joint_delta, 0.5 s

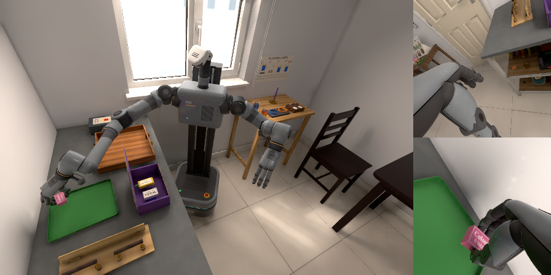R joints 50 54 -41 58 35 -71 48, 702 -528 65, -13 -16 -98, 78 -62 -1, 32, tips 16 23 124, 26 71 125, 6 71 124, -13 40 60. L joints 2 61 21 130 72 -89 10, 481 359 202, 0 0 -100, -94 34 0, 96, tips 17 13 122, 29 -106 123, 6 -107 125, -18 -107 121. Torso joints 564. Base. Camera 1098 133 860, -78 -6 -62, -14 99 9

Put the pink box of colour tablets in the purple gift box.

R504504504505503491495485t501509499i499495499m500496499r500501497 Lt500500500i500500500m500500500r500500500 B500500500
